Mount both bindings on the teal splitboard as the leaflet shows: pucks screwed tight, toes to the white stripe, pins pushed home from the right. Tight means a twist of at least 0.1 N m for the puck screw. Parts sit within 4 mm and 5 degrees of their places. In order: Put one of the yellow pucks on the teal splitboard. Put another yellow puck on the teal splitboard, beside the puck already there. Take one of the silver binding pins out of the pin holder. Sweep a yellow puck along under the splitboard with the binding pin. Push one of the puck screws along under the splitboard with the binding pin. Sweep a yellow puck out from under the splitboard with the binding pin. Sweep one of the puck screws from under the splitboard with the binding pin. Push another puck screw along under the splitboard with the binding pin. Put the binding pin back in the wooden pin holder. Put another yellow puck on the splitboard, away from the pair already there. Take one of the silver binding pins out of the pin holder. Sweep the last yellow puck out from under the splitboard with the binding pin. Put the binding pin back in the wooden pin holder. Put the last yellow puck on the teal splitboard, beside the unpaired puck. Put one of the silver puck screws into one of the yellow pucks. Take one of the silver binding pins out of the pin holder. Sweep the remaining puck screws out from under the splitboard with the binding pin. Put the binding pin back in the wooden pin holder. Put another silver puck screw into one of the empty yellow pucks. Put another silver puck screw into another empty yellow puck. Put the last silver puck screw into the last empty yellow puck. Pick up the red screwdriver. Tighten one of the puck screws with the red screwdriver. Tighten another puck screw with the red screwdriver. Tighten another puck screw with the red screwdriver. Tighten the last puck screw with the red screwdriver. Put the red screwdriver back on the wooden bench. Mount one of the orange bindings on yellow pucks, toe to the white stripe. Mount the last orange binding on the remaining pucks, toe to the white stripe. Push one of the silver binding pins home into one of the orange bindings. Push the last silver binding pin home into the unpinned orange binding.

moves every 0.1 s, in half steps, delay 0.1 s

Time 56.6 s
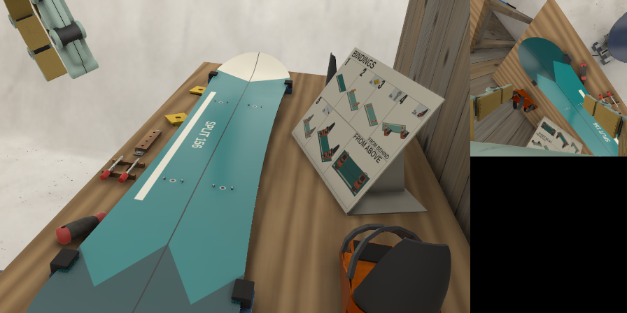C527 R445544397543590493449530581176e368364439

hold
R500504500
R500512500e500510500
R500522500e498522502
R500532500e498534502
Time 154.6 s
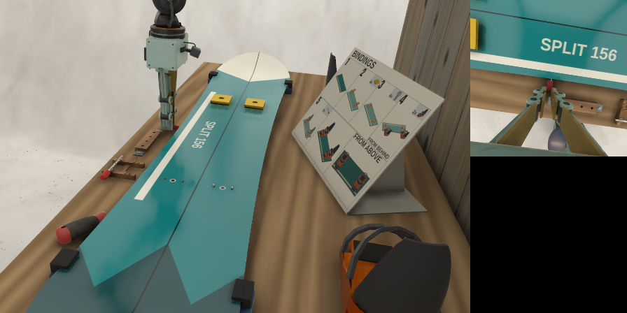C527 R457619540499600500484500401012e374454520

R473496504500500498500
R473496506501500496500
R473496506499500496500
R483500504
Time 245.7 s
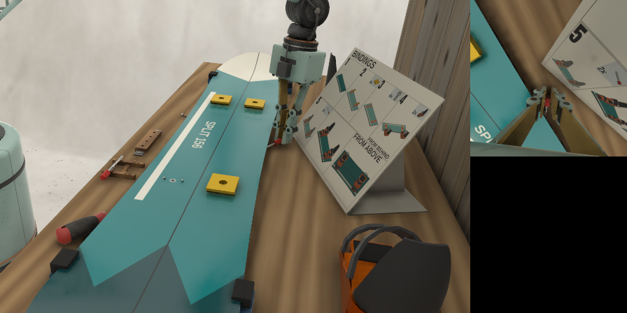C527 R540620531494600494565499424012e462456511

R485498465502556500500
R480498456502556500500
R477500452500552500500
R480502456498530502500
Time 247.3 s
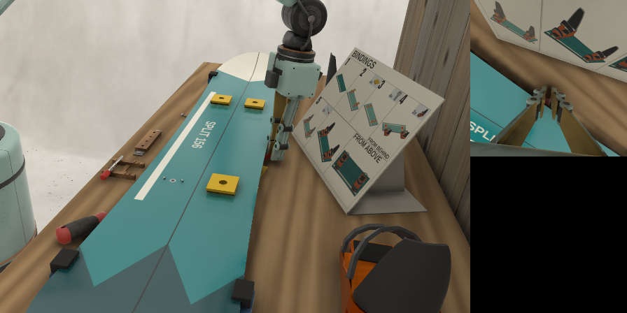C527 R533620504493600497536500407012e459449494

R497500481498480500500
R497498481500480500500
R497500479500480502500
R497500479500480502500
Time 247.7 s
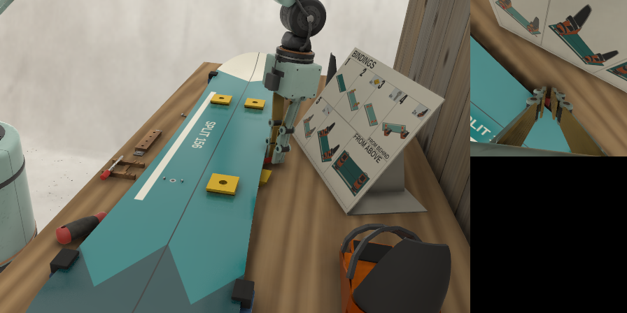C527 R532620501494600496550499413012e459448493

R497500479500480500500
R497498479498480500500
R499500482498478500500
R498500486498474500500
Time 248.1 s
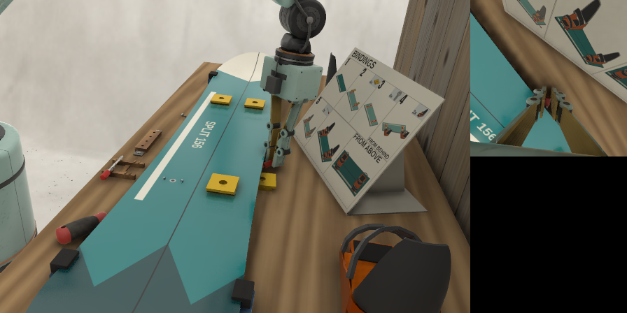C527 R531620496494600495562500422012e458448491

R498500488500470500500
R498498490500468500500
R496500489500470500500
R496500489500470500500
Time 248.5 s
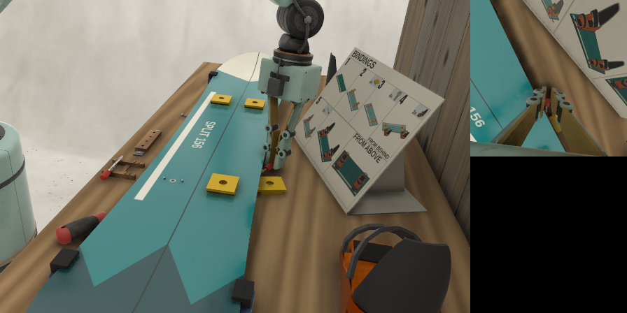C527 R531620493495600493578500437012e458447490

R494500485500470502500
R493502483500468502500
R493502481500470500500
R501502482498476500500
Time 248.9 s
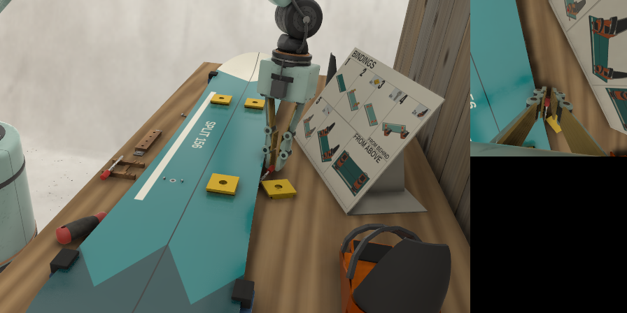C527 R531620491496600493590500456012e457446488

R508500485498484502500
R513502494
R508498499
R504488501
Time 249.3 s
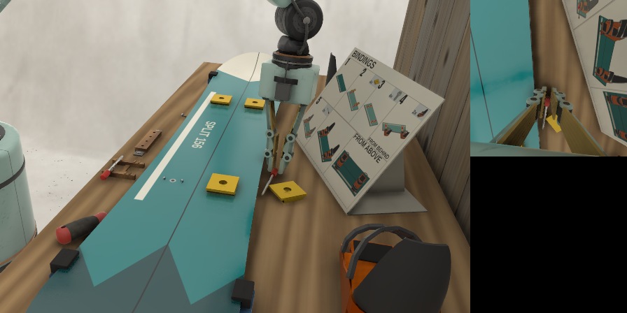C527 R532620488497600492594500467012e457446487

R500472500500498498500
R500454500
R500446500
R500454500
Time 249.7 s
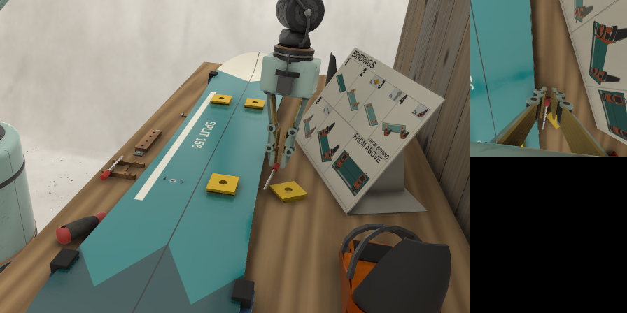C527 R532614488498600492595499468012e454444487

R500472500
R500488500
R500496500
hold
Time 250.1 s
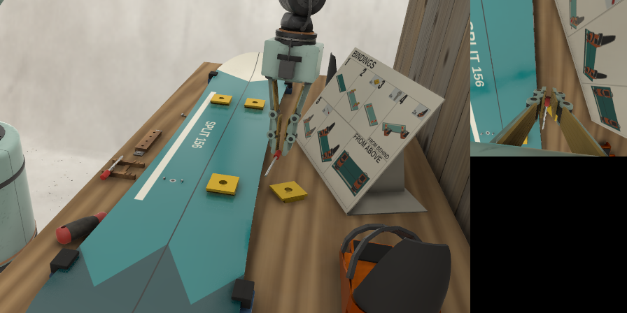C527 R532607488498600492595500468012e450440486

hold
B500501500
B500506500
B500514500
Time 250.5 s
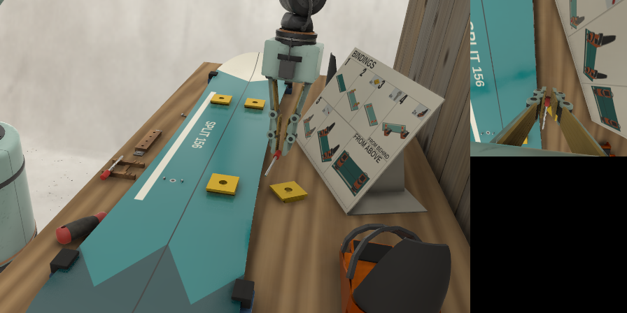C527 R532607488498600492595500468012e450440486

B500524500
B501534500
B501542500
B501550500
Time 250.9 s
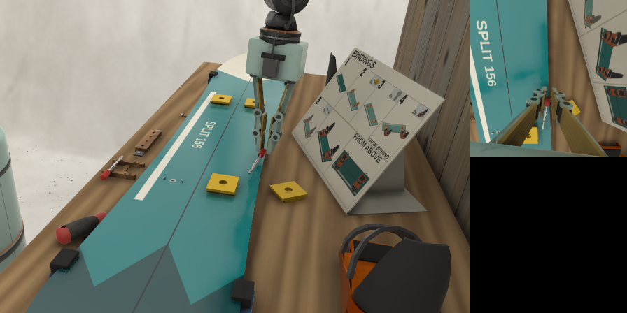C527 R521607490497600492595500468012e442441488

B502556500
B502561501
B501563501
B502565500
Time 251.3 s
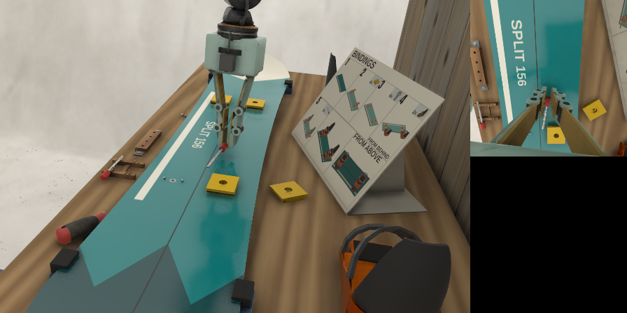C527 R497607494498600492595500468012e419440492

B502565500
B501564500
B502560500
B502556500
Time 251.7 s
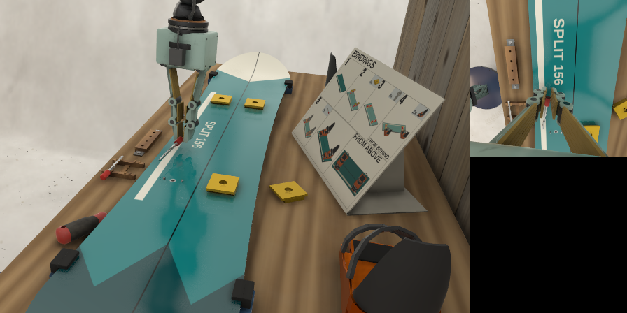C527 R470607498498600492595499468012e391440497

B501549501
B501542500
B501534500
B501524500
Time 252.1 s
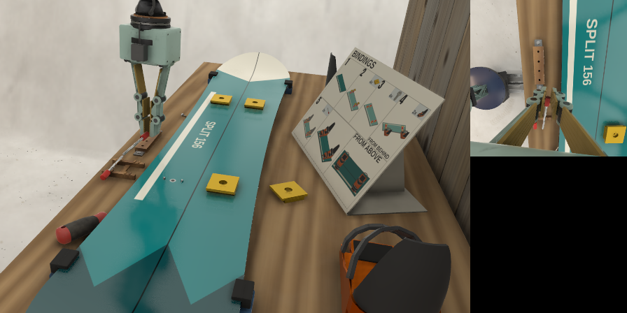C527 R450607502498600492595499468012e370440500

B501514500
hold
hold
hold
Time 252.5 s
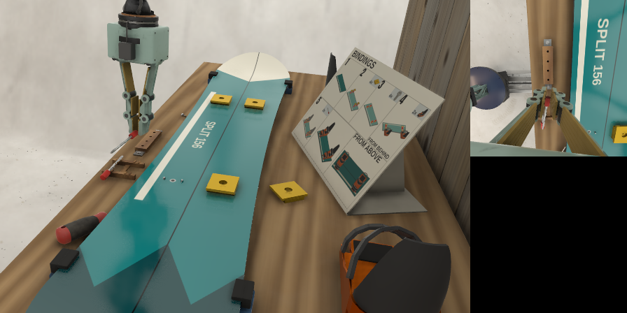C527 R445607503498600492595499468012e363440502

hold
hold
R498500488500526500500
R498502473500552502500
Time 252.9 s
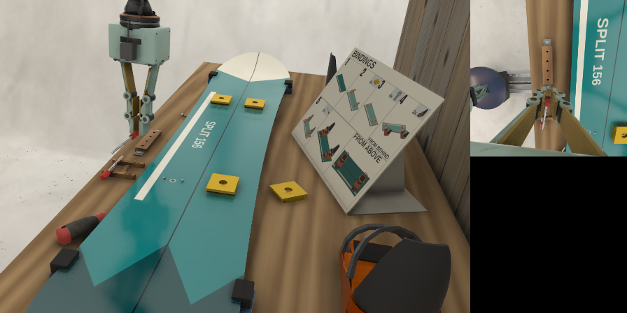C527 R445607503498600492594500466012e363440502

R497502465502564502500
R497502467502564502500
R499500469500564500500
R499502467498564502500
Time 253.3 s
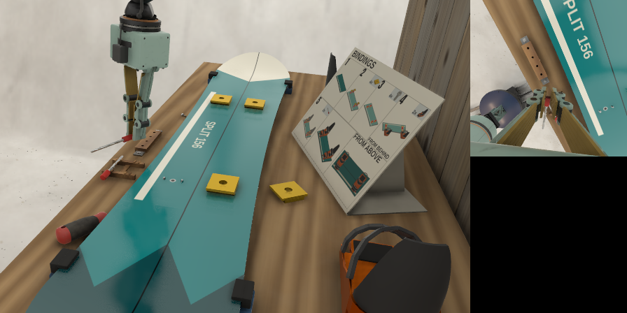C527 R445608496493600495569501427012e365442497

R497502467498564502500
R497502467500562502500
R497502469500562500500
R497502469500564500500
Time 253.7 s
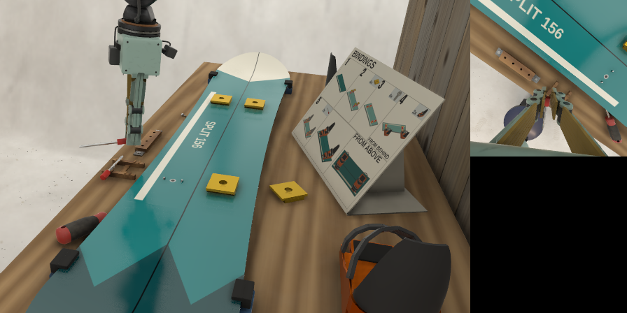C527 R444608489491600499528501404012e366443492

R497502467500564500500
R499502467500564502500
R499502467500564502500
R499502469500562502500
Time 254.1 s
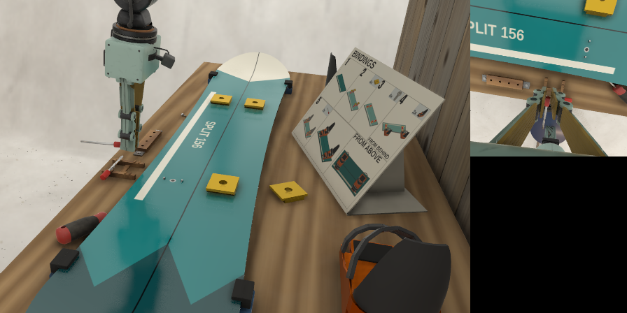C527 R444609482491600503480501402012e366443486

R497500467500562500500
R497502467500564500500
R497502467500564500500
R499502467500564500500
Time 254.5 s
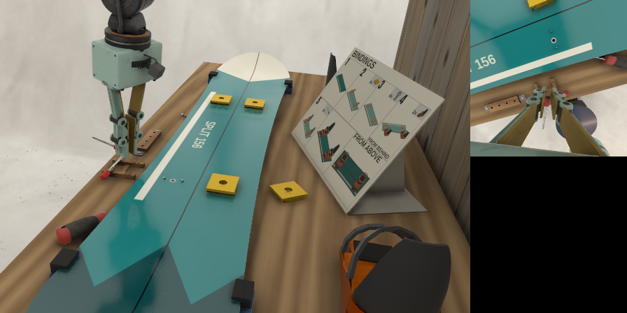C527 R443609475493599508437501422012e365443480

R497500467500564502500
R497500467500562502500
R499502469500562500500
R499502467500564500500
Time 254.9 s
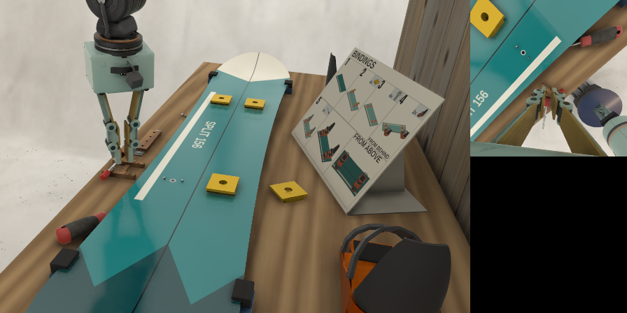C527 R443609469496599511408501460012e364442474

R497500467500564500500
R499500469500560502500
R498500477498546502500
R500500486498528500500
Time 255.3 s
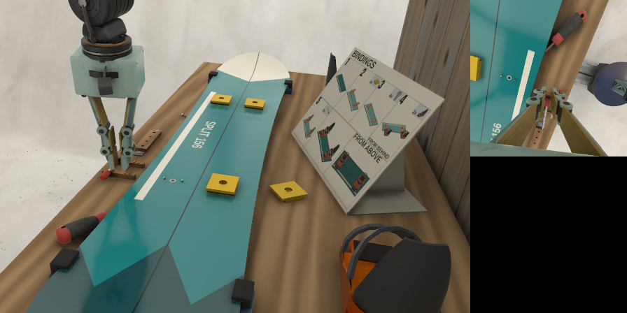C527 R442610462501599512400500508012e361441469

R501500494498512500500
R500500498500504500500
hold
hold
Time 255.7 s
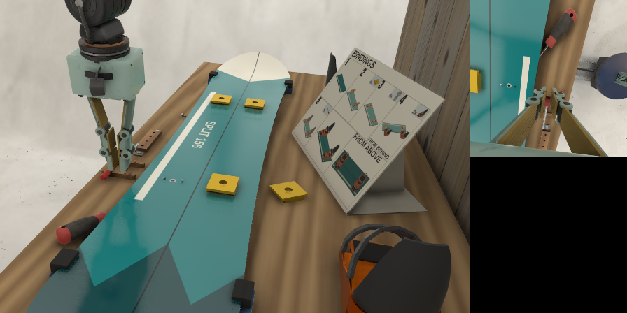C527 R442610461502599511401500514012e361440469

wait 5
R502500500
hold
hold
hold
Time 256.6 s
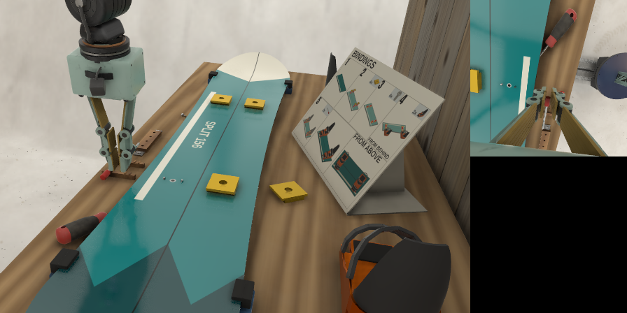C527 R443610461502599511401500513012e361441469

R498512498
R498524498
R500530500502502500500
R500526500
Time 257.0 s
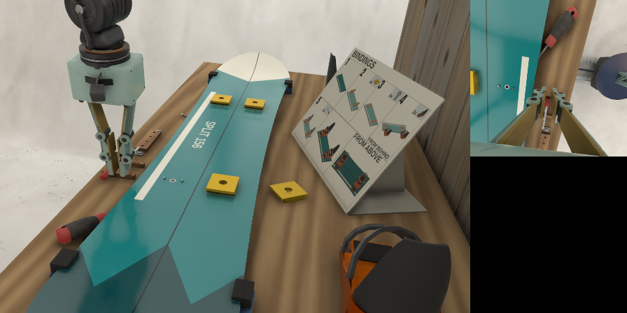C527 R442613461502599511401500514012e363442469

R500528500
R500528500
R500520500
R500510500
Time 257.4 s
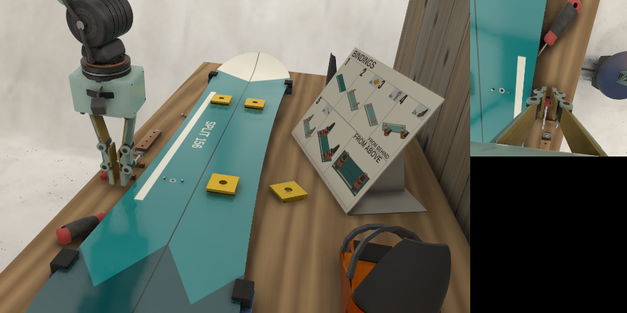C527 R442619461501599512401500514012e366445468

R500504500
R500502500500500500514
hold
hold
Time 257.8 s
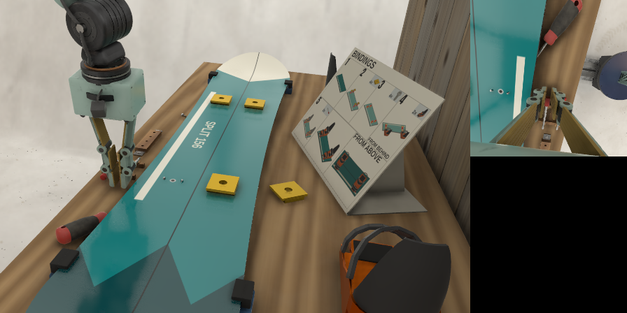C527 R442620461502599512401500514013e367446467

hold
hold
hold
R500496500
R500474500
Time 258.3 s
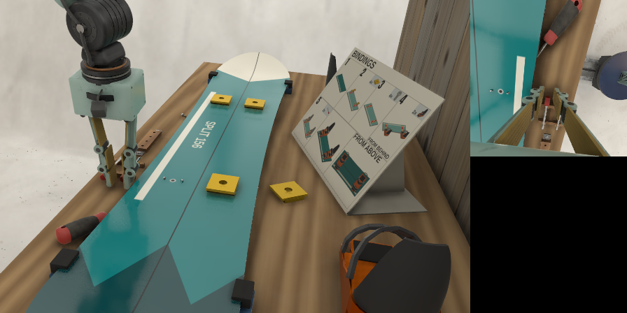C527 R442620461502599512401500514027e367446467

R506450499500502498540
R530434501505508493540
R559436501512518488540
R587446500519526485540
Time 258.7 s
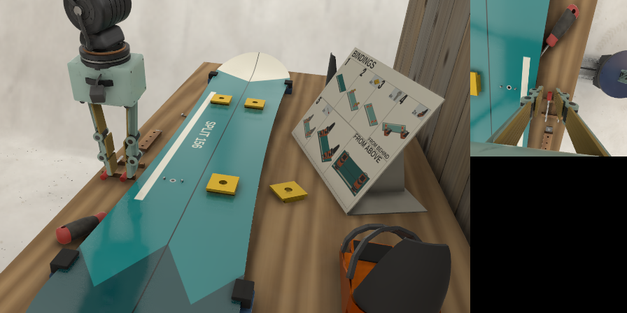C527 R445611461504599513401502517038e362441468

R605454500521532481500
R615464502524536477500
R615468502526536476500
R617478500528536476500
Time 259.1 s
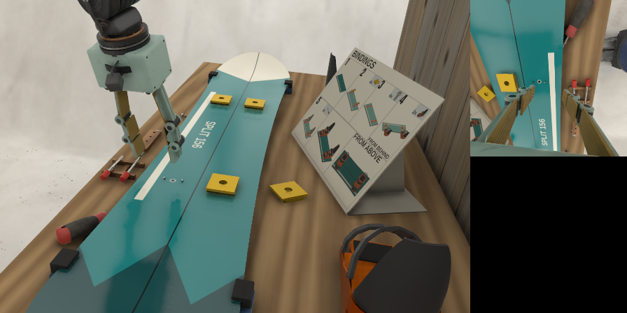C527 R465600461519595523408509539078e363443464

R619486501528536476500
R619492501528538476500
R620498499528538476500
R622506499526538476500
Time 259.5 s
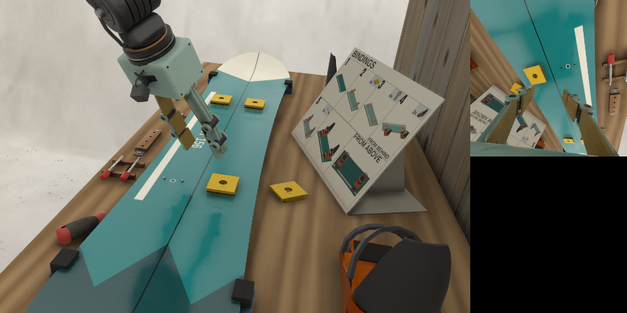C527 R490597461539586533423511563078e369449460

R619514501526538476500
R613520500526538478500
R606524497524536479500
R585524499519528483500
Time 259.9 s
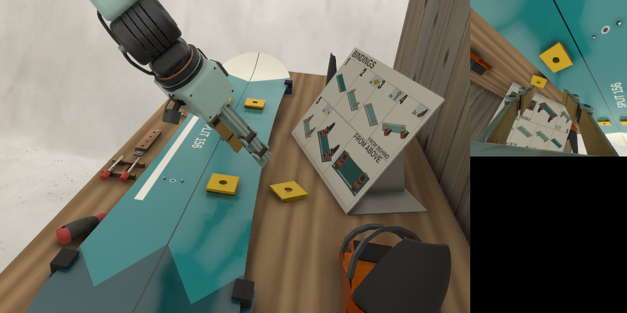C527 R514599461558574534443506582078e379460457

R565520500514522486500
R540512500510516489500
R522506501
hold
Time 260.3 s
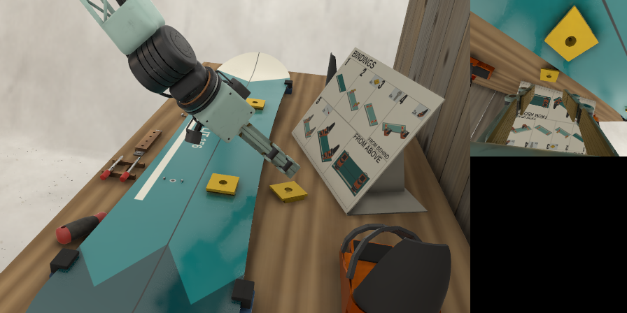C527 R528603461568566532457500590078e386469457

R502504500501502496500
hold
hold
R500500500
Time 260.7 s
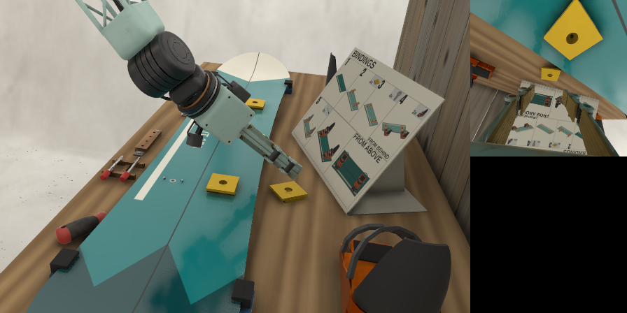C527 R529604461570564532459500591078e386469457

hold
hold
R512520504
R523542510
R528558513
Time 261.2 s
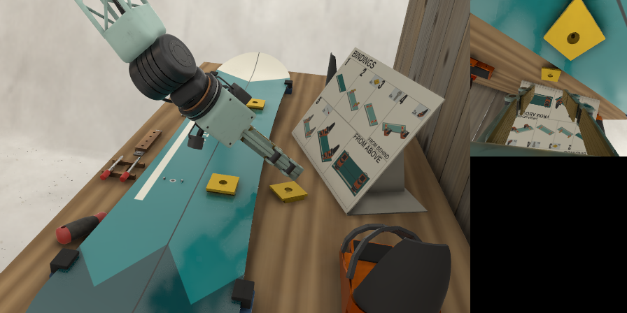C527 R531606462570564531459500591078e387470457

R525552510
R519546507
R513540506
R508524503
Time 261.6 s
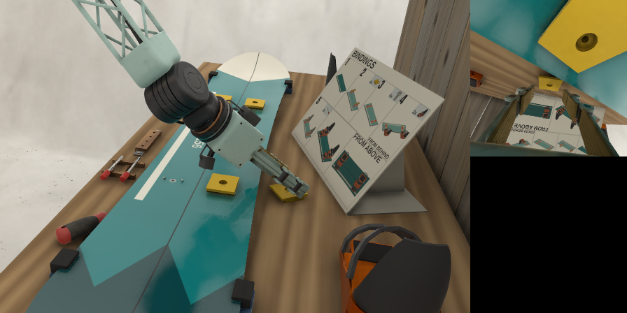C527 R536617464570564532459500591078e394480458

R504516503
hold
R500502500500500500460
R500498500500500500460
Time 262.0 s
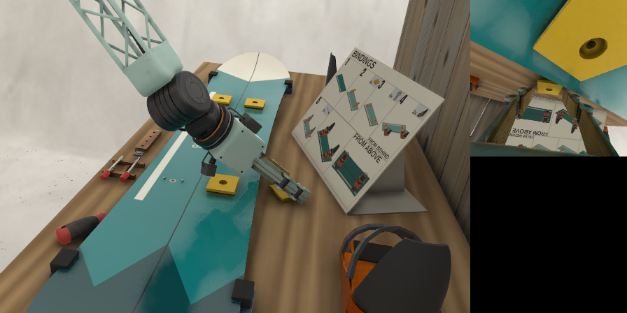C527 R536620464570564532459500591078e396483458

R500500500500500500460
R500500500500500500460
R500500500500500500460
R500500500500500500490
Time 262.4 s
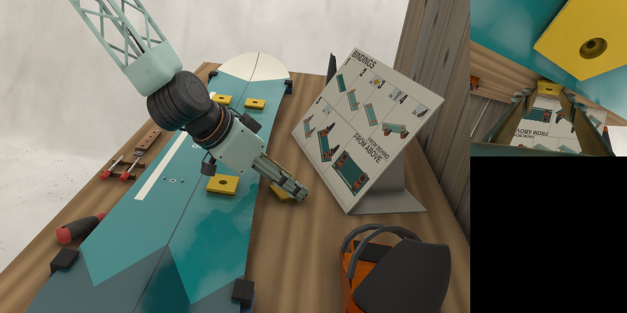C527 R536620464570564532459500591059e396483458

R500496500500500500490
R500472500500500500490
R496446499500498500500
R472428498500488500500
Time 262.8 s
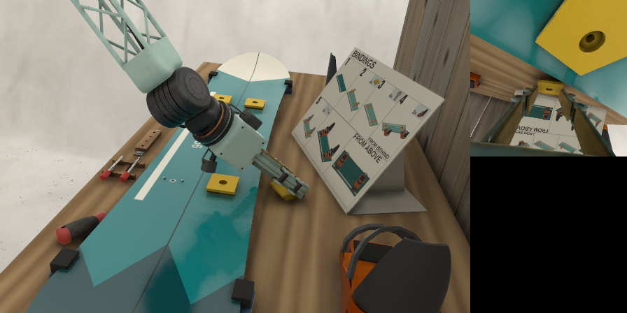C527 R536616464570564532459500591059e395482458

R444424495498476500500
R416432491498462498500
R397446488500452500500
R387464486502446500500
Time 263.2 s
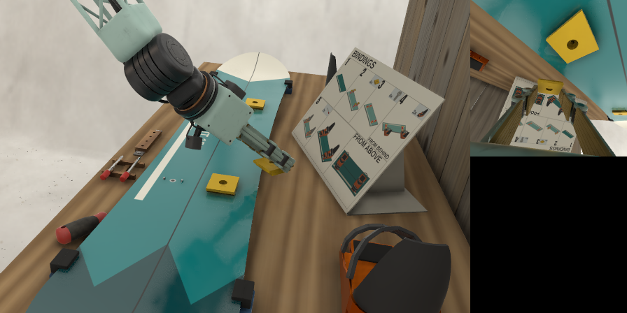C527 R523602463565563542443504582059e386470455

R380476489502444502500
R378492489502442502500
R379504487501442506500
R381520485503442509500
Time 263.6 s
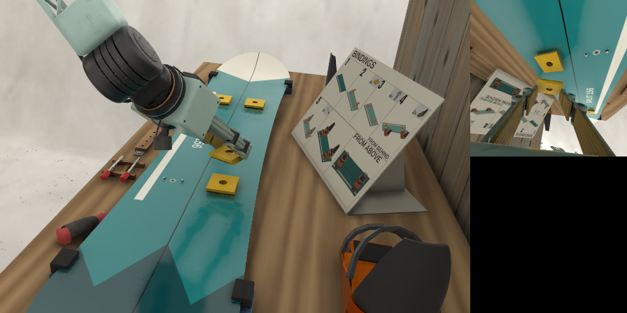C527 R498597461546564562417506555059e378465444

R388530488503446509500
R409534490503454507500
R431530491503464507500
R456524495501478506500
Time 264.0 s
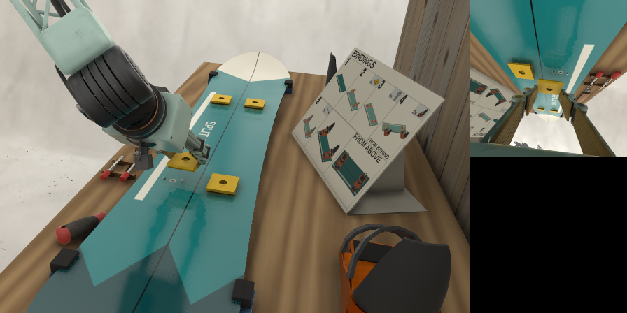C527 R477602458521564574403502525059e379470435

R478514497501488504500
R490506498500494502500
hold
hold
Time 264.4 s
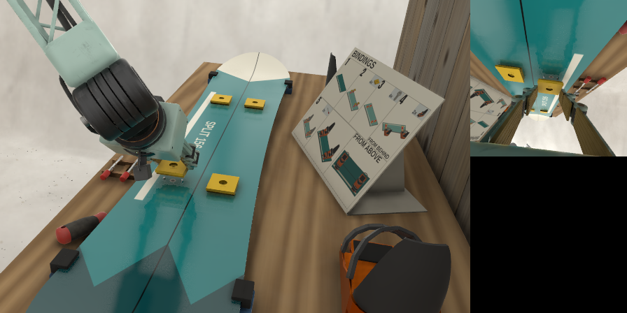C527 R472605458513564576401500517059e381474433

hold
hold
R500516502
R498530502
R500530502
